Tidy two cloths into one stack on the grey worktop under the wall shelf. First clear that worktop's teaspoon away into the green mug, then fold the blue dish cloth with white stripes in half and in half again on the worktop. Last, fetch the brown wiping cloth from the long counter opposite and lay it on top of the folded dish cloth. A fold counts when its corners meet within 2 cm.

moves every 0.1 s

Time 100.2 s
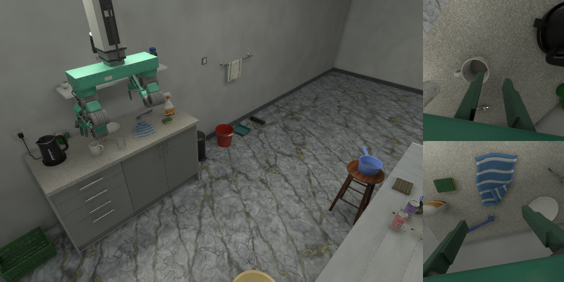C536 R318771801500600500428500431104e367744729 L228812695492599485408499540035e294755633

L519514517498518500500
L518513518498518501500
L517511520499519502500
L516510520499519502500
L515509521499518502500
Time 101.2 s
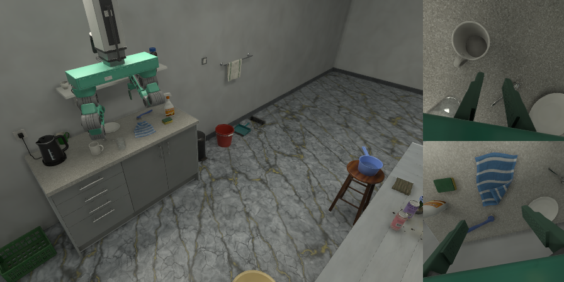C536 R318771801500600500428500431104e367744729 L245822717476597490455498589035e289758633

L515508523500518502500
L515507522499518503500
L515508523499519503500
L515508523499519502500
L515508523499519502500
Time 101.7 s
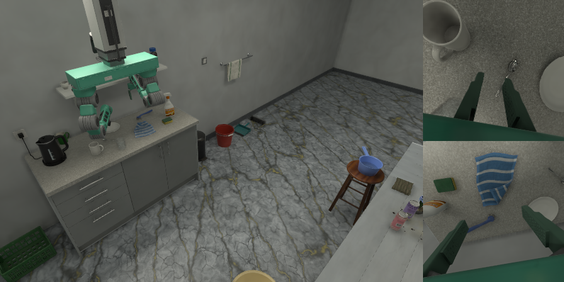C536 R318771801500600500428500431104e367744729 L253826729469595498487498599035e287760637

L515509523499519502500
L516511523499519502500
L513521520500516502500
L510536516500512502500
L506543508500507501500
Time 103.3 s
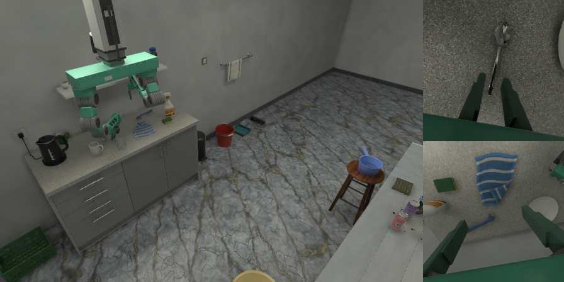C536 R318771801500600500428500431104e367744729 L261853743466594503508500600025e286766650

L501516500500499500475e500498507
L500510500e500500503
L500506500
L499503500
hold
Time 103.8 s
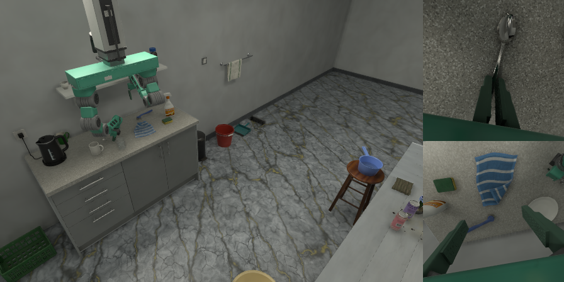C536 R317771801500600500428500431104e367744729 L261857743466594503507500600008e286766652

hold
L500489499
L500474499
L499457500499501500500
L497451499496504500500
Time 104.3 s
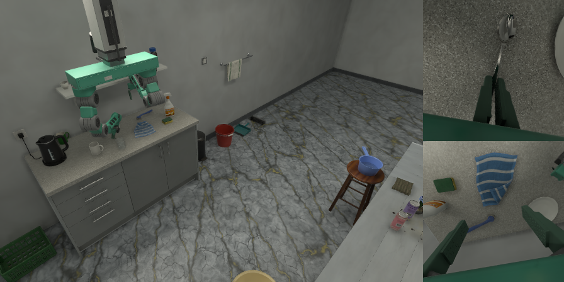C536 R318771801500600500428500431104e367744729 L261848743466594503508500600008e286764649

L495457499492509501500
L493469498489512501500
L492479498487514501500
L492484498487515501500
L492487498487515501500
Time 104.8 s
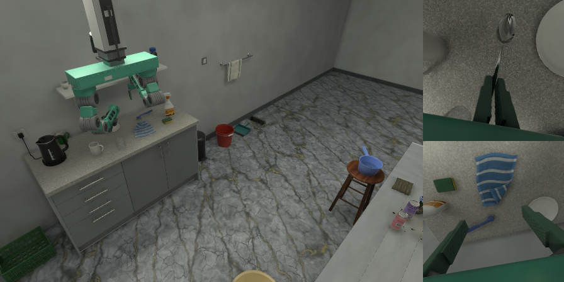C536 R318771801500600500428500431104e367744729 L258832742465593493530519594008e285760653

L492488497488514500500
L492487498488514500500
L491486498488515501500
L491486498488515501500
L491487497487514501500
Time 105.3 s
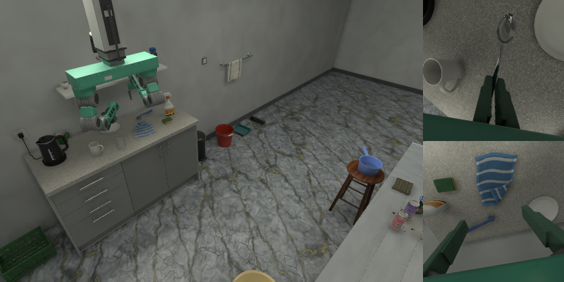C536 R318771801500600500428500431104e367744729 L253825740460590482553538576008e285756658

L491487498487514501500
L492487499488515501500
L492487498488515501500
L491487498488514501500
L491486499488514501500
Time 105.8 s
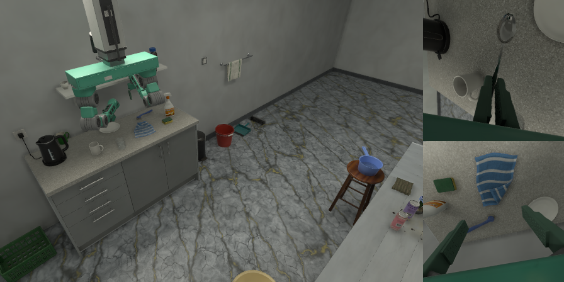C536 R318771801500600500428500431104e367744729 L249818739453584474569554549008e285751662

L491486499487515500500
L491486499487515500500
L490486499488514501500
L488487498488514501500
L485489498488515501500
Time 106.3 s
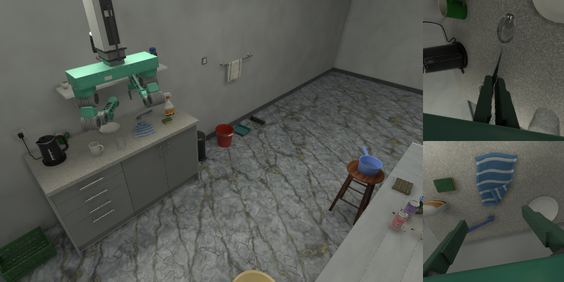C536 R318771801500600500428500431104e367744729 L243810739444577469577562515008e284747665

L480490499488515501500
L476491499488514501500
L471492499488514501500
L467494499488515501500
L463496498488515501500
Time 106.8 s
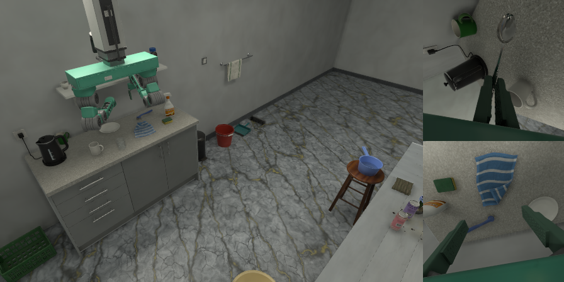C536 R318771801500600500428500431104e367744729 L230806738435569469576562480008e283745666

L460497498488515501500e494497500
L458497499488515501500
L457497500488515501500
L457498499488515501500
L457497499488515501500
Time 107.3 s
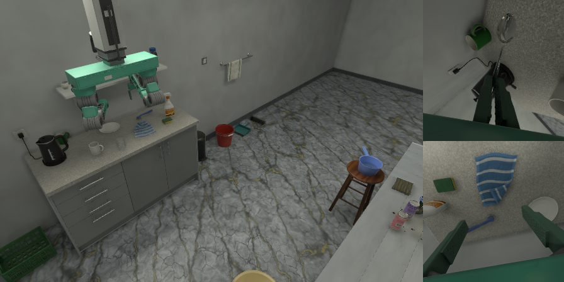C536 R318771801500600500428500431104e367744729 L207805737426562473565554447008e279744666

L457498499488515501500
L457498499488515501500
L458497500488515501500
L458497500488515500500
L457498500488515500500
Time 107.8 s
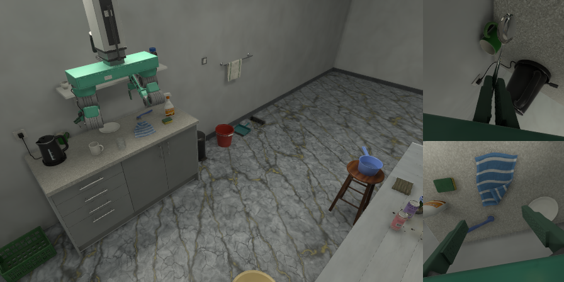C536 R318771801500600500428500431104e367744729 L184803737419556480547539421008e274745666

L457498500489515501500
L458498501489515501500
L458498501488515501500
L458498501488514501500
L458499500488514500500e486502502
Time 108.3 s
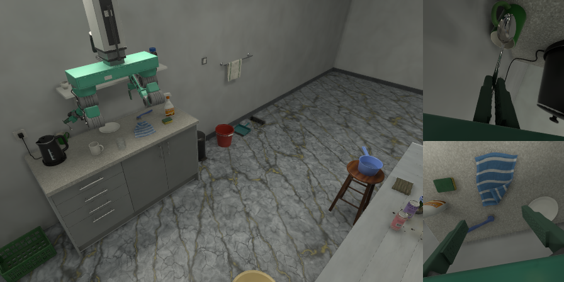C536 R318771801500600500428500431104e367744729 L162803737415551490523520405008e268744668

L458498500489515500500
Re500499500 L460498500489515501500e484502502
Re500497500 L466498500490512501500e486503502
L474499501493509500500e488501502
L485499501496506500500e493499501
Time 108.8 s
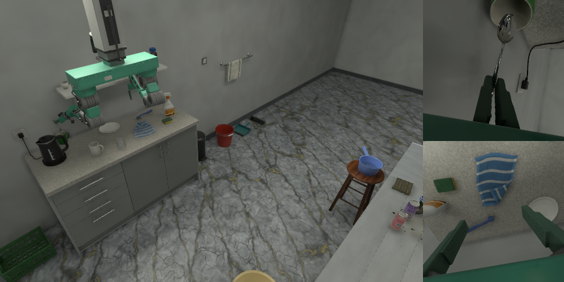C536 R318771801500600500428500431104e367743729 L142802737413550501500501400008e260745670

Le498499500
hold
hold
hold
hold
L501510500
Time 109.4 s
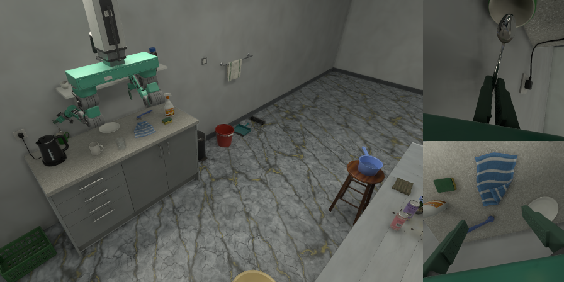C536 R318771801500600500428500431104e367743729 L141802737413550502498500400008e259745670

L501522500
L502531500
L501533500
L501534500
Re500499500 L501531500e496512505
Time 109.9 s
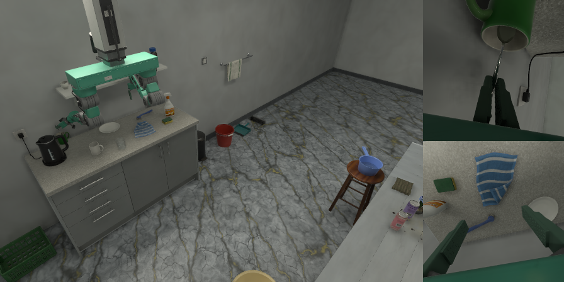C536 R318771801500600500428500431104e367743729 L142817737413550502498500400008e257749672

L502525500e498513503
Re500500500 L502518500e498509502
L501515500e497504503
L500512501e497502503
L500508500
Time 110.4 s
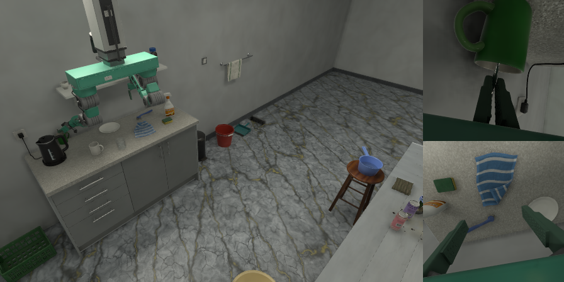C536 R318771801500600500428500431104e367743729 L142827737413550502498500400008e255753674

hold
hold
L500500500
L500500500500500500511
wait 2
L500500500
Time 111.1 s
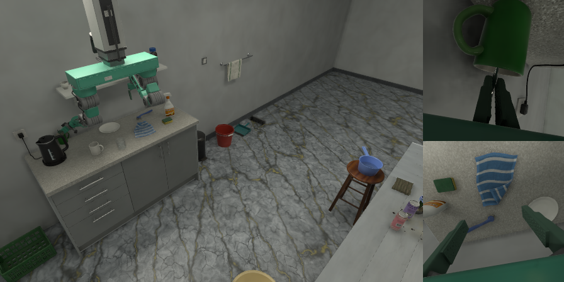C536 R318771801500600500428500431104e367743729 L142828737413550502498500400010e255753674

hold
hold
R500501500500499500460 L501498500
R501504500500496500460 L506490500
R502509499500493500460 L512480500
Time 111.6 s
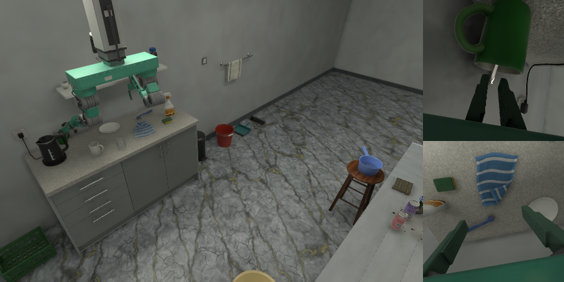C536 R318772801500600500430500429104e367744729 L143826737413550502498500400019e256753673

R503514499500488500500 L520470500501499499500
R503519499500484500460 L526466500501499498505
R503520499500483500460 L530474502501498496500
R504521499500483500460 L533487503501497494500
R504521499500482500460 L534498505502495492500
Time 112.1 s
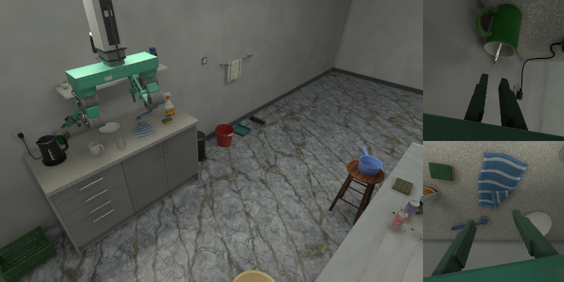C536 R319780801500600500449500414068e369749726 L156813737416554501500501400021e267751666

R504521499500482500460 L534505505502495491500
R504521499500482500500 L535508505502495490500
R504521499500482500500 L535508505503495490500
R503521498500482500500 L535507506503495490500
R503521498500482501500 L535507506502495490500
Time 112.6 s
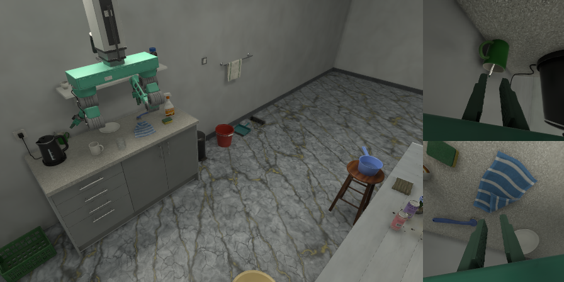C536 R321792800500600500480500402024e371753723 L174816740426567497509505401024e271749665

R504521499500482501500 L536508506502495490500
R504521500501482500500 L536508506503494490500
R503520499501482500500 L535508506503494489500
R503521498500482500500 L536507506503494488500
R504521499500482500500 L537507506503494487500
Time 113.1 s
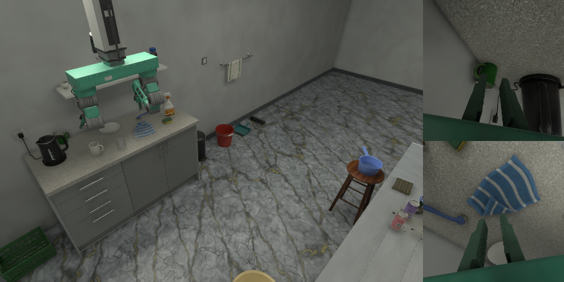C536 R323804799500600500517500401024e373755720 L195820743442581494521508403024e274748665

R504521499500483500500 L536508506504493487500
R504521499500482500500 L537507507504493486500
R504521499500482500500 L538507506504493486500
R504521499500482500500 L538507506504493485500
R504521499500482500500 L538507506503493485500
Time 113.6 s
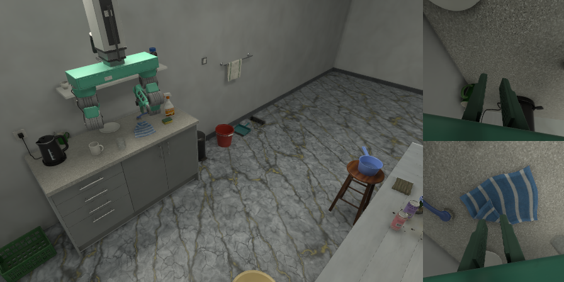C536 R325815799500600500548500412024e374757718 L215824747465594494536507407024e275747666

R503521499501482500500 L537506507504493485500
R503521499501482500500 L538506507504492485500
R504521498500482500500 L538506506504492485500
R504520499500483500500 L537505508504493486500
R503517500500486500500 L531505506503494488500
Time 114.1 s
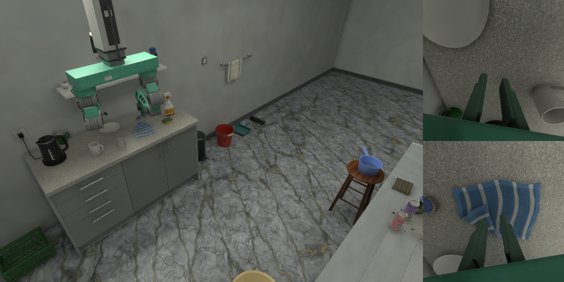C536 R327827798500600500574500433024e375759717 L235827751491600498549503413024e276747666

R502513499500489501500 L523504504502496491500
R501507500500494501500 L512502502501498495500
L504500501501499498500
hold
hold
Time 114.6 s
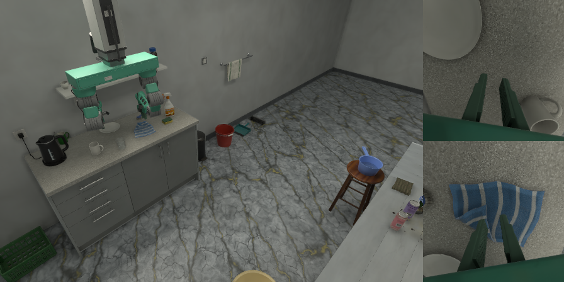C536 R328830798500600500581500441024e375760717 L242828752500600500553500415024e276748665

R495509500500502500503
R489520502500504500500
R483531503500505499500e493504513
R480536504500506500500e491506516 L500500500e500497500
R481535503500506500500
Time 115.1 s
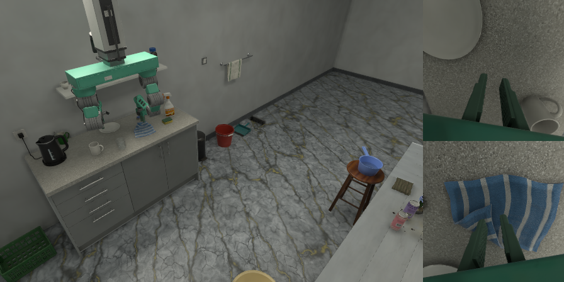C536 R321842799500600500576499435026e372762722 L242828752500600500553500415024e276747665

R486530502501505500500
R492522502501503500500
R496517501
R498514501
R500513500500500501491
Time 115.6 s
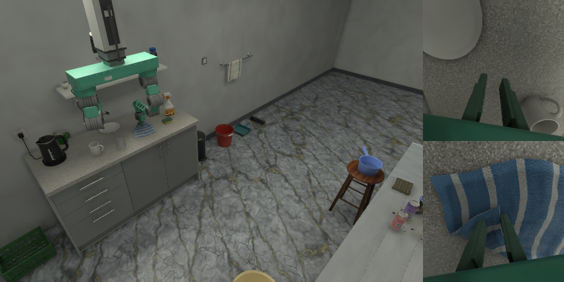C536 R317854800501600500573499432027e369765726 L242828752500600500553500415024e276747665

R500509500
R500504500500500500490
R500502500
R501503499500500500490
R501503499500500500491
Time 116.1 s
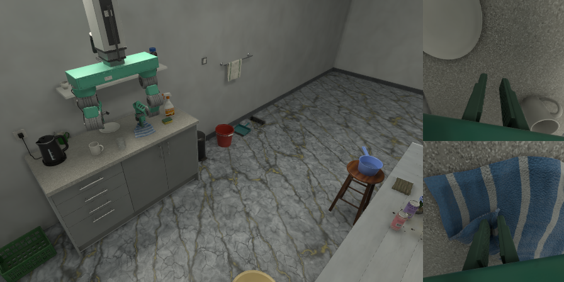C536 R317856800500600500573500432015e369765726 L242828752500600500553500415024e276747665

R501502499500500500493
R500502500500500500495
R500501500
hold
hold
hold
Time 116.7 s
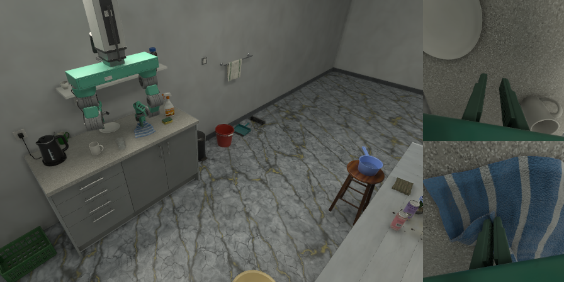C536 R317857800500600500573500432004e369765726 L242828752500600500553500415024e276747665

R496492499500496500490
R492483499500491500500
R487478499500487500500
R484479499500485500500
R482482499500484500500
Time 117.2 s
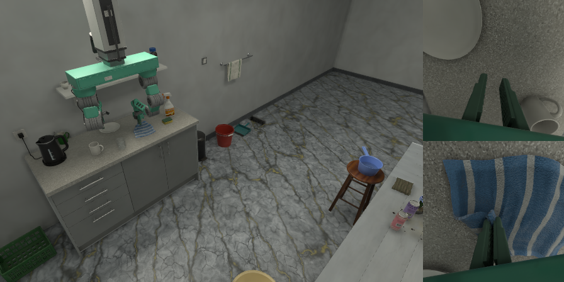C536 R312849800500600501584500445004e369764726 L242828752500600500553500415024e276747665

R482488499499484500500
R480490499500483500500
R480491499500483500500
R481495498500484500500
R482498498500485500500
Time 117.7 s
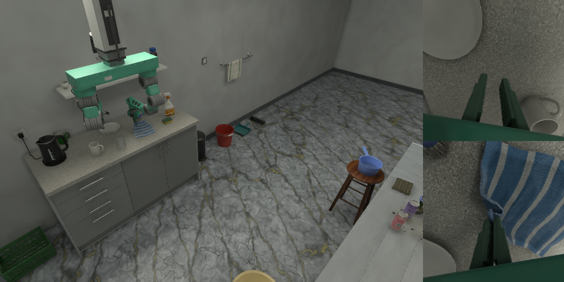C536 R302844799500600500596500472004e365763730 L242828752500600500553500415024e276747665

R482502498500485500500
R483504498500484501500
R483506499500484501500
R483508499500485500500
R482510499500486500500
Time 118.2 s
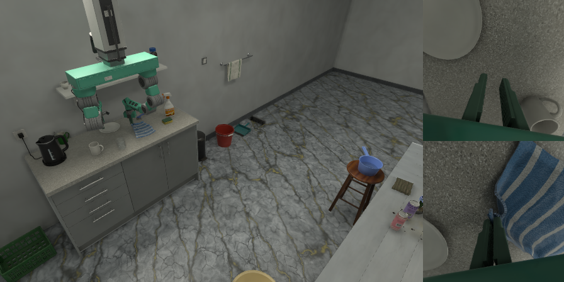C536 R293846798500600500600500500004e360763734 L242828752500600500553500415024e276747665

R482513498500486500500
R483516498500488500500
R485517498500490500500
R491511500500494501500
hold
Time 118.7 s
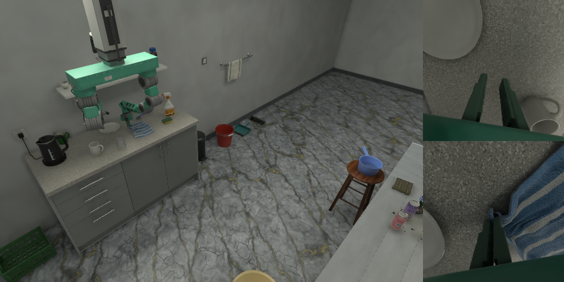C536 R285854797500600500598500520004e354763738 L242828752500600500553500415024e276747665

R500501500
hold
hold
R500499500500499500518
hold
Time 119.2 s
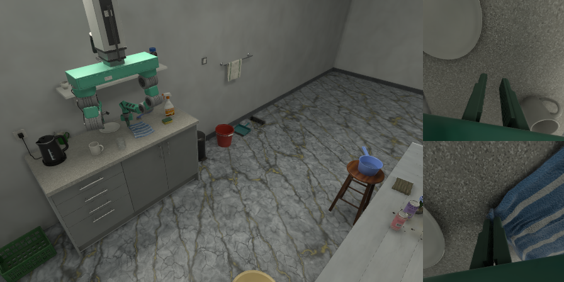C536 R285854797500600500598500521004e354763738 L242828752500600500553500415024e276747665

R500500500
hold
hold
hold
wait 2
R496500499
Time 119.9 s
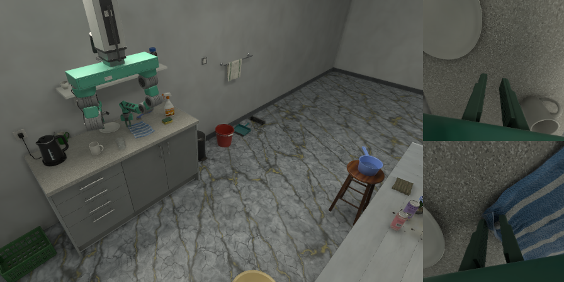C536 R285854797500600500598500521022e354763738 L242828752500600500553500415024e276747665

R486501497
R481494496500502500500
R483479497500506500500e492492503
R489470497500511499503 L500500501e499502501
R493472496500515499500 L499501502500499499500e499504502
